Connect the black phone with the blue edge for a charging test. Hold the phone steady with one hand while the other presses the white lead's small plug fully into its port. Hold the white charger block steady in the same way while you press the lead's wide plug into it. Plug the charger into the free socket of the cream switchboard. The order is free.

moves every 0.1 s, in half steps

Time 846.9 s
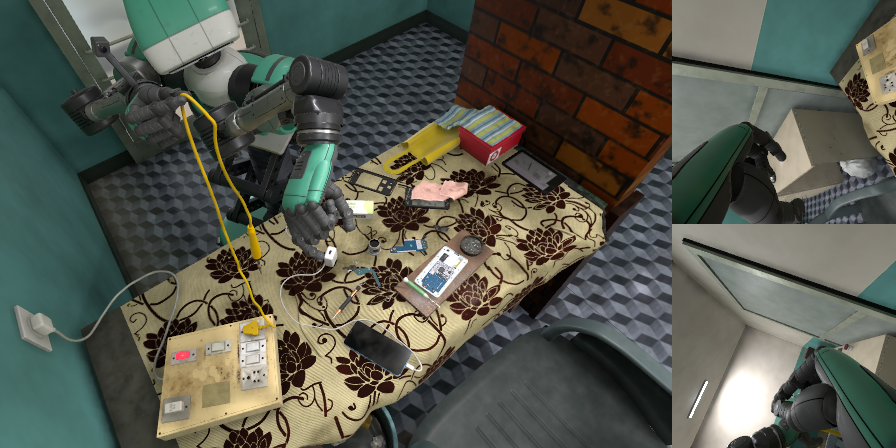C554 R440587368589461475472499404000t516541624i517551626m507545563r490543556l478542551e344646445 L491623331544581462566500575033t515486624i515421625m506456575r490460566l478461560e436632404

hold
hold
hold
hold
hold
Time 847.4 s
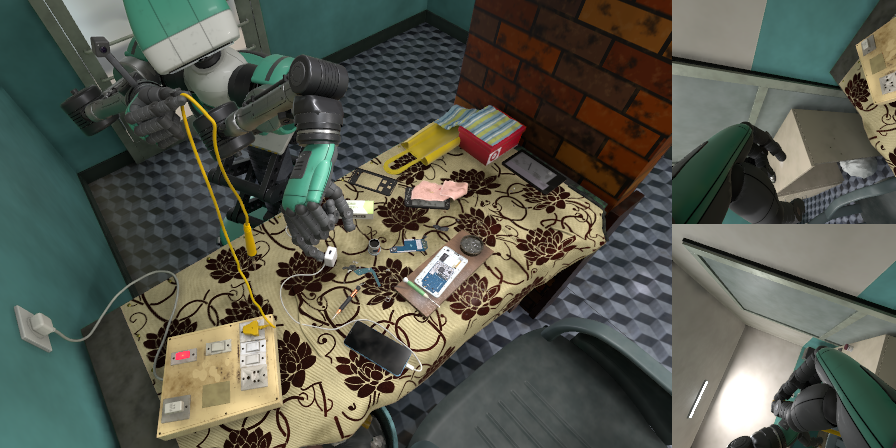C554 R440587368589461475472499404000t516541624i517551626m507545563r490543556l478542551e344646445 L491623331544581462566500575033t515486624i515421625m506456575r490460566l478461560e436632404

hold
hold
hold
hold
hold
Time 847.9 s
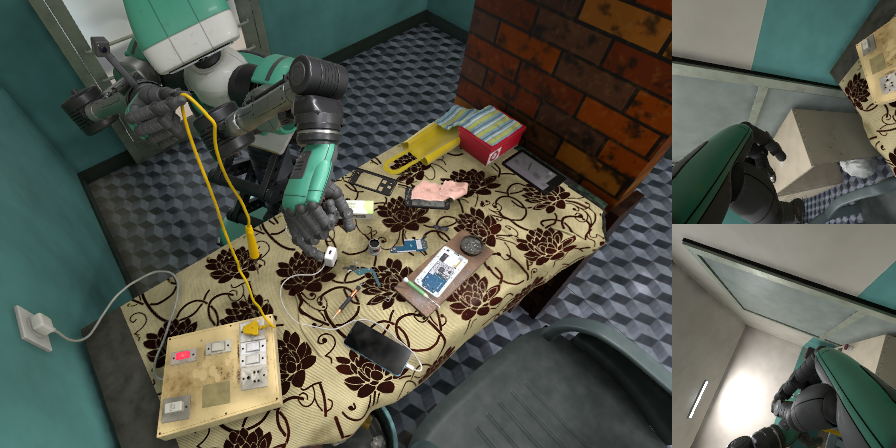C554 R440587368589461475472499404000t516541624i517551626m507545563r490543556l478542551e344646445 L491623331544581462566500575033t515486624i515421625m506456575r490460566l478461560e436632404

hold
hold
hold
L502498501500502500500
L508496497496502496500
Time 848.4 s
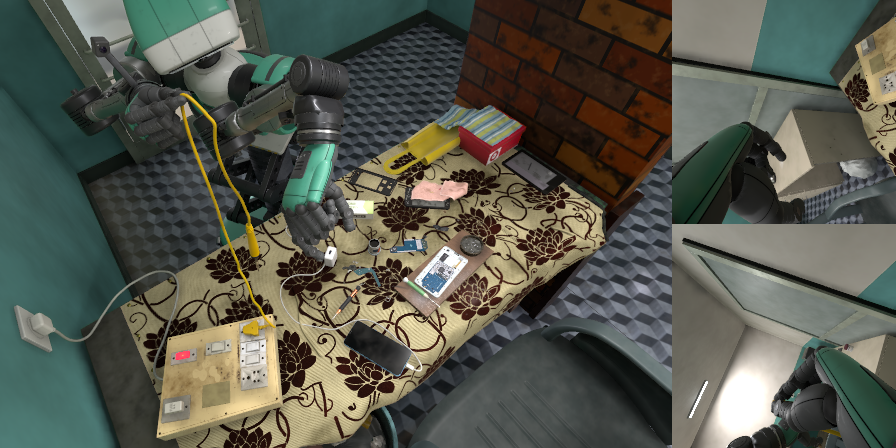C554 R440587368589461475472499404000t516541624i517551626m507545563r490543556l478542551e344646445 L492623331544581461567500575033t515486624i515421625m506456575r490460566l478461560e436632404

L517494493491504491500
L527490487485506486500
L536486482479508483500
L542484479475508478500
L546482476473508478500
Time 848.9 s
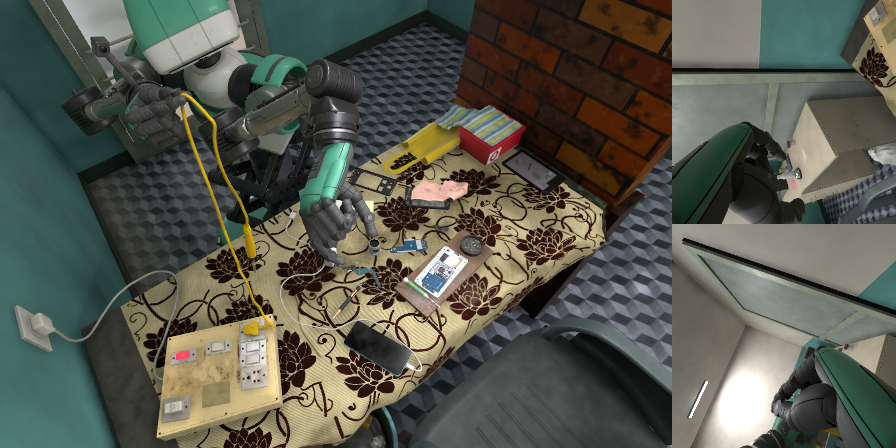C554 R440587368589461475472499404000t516541624i517551626m507545563r490543556l478542551e344646445 L500620326552566446571502570033t515486624i515421625m506456575r490460566l478461560e438634402

L546482476472510475500e513506493
L547484477472510475500e515508492
L547484477474510476500e520506492
L547486474474510476500
L547484474474510476500
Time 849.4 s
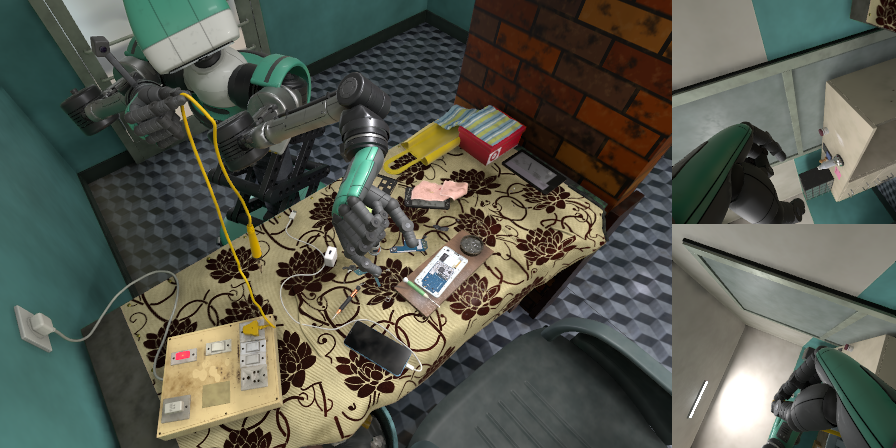C554 R440587368589461475472499404000t516541624i517551626m507545563r490543556l478542551e344646446 L513615318558540429577501563033t515486624i515421625m506456575r490460566l478461560e443635400

L545486478475508478500
L538486481478508482500
L530490484481506484500e531524487
L521494488486504488500
L513496491493504492500
